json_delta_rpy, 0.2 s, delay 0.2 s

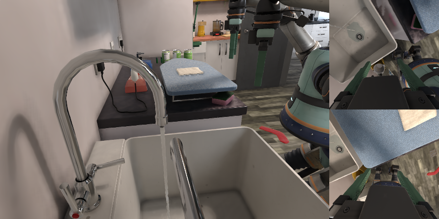R 406 66 1104, 0 0 -100, 0 -100 0, 80. L 297 337 1083, 0 0 -100, 0 -100 0, 80. Camera 310 971 1262, 39 -81 -43, -91 -41 -6

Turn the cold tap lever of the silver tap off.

{"left": {"position": {"x": 11.1, "y": 9.4, "z": -2.1}, "rotation": {"roll": 1.1, "pitch": -2.4, "yaw": 1.5}, "grip": 0.75}}
